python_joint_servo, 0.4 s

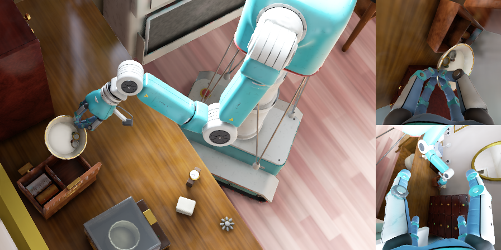R joints 52 29 -25 111 103 -75 35, 364 2 1181, -24 88 -41, 83 40 38, 126, tips 0 -73 123, 72 0 123, 0 72 123, -72 0 123. L joints 3 18 16 116 -6 -88 -62, 419 529 909, 45 49 -74, -68 73 6, 4, tips 0 8 122, 8 0 123, 0 -9 123, -6 0 122. Torso joints 514. Camera 58 1092 2430, 5 -41 -91, -92 -38 11
right.servo_j([0.901, 0.504, -0.437, 1.936, 1.799, -1.306, 0.607])
right.gripper.move(0.126)
right.move_thumb(0.000, -0.073, 0.123)
right.move_index(0.072, 0.000, 0.123)
right.move_middle(0.000, 0.072, 0.123)
right.move_ring(-0.072, 0.000, 0.123)
left.servo_j([0.055, 0.313, 0.287, 2.021, -0.113, -1.538, -1.076])
left.gripper.move(0.004)
left.move_thumb(0.000, 0.008, 0.122)
left.move_index(0.008, 0.000, 0.123)
left.move_middle(0.000, -0.009, 0.123)
left.move_ring(-0.006, 0.000, 0.122)
torso.move(0.514)

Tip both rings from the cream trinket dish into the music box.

right.servo_j([0.901, 0.504, -0.437, 1.938, 1.798, -1.305, 0.610])
left.servo_j([0.114, 0.338, 0.348, 1.857, -0.069, -1.357, -1.036])
left.gripper.move(0.000)
left.move_thumb(0.001, -0.006, 0.114)
left.move_index(-0.020, -0.002, 0.102)
left.move_middle(0.002, 0.019, 0.102)
left.move_ring(0.018, -0.002, 0.104)
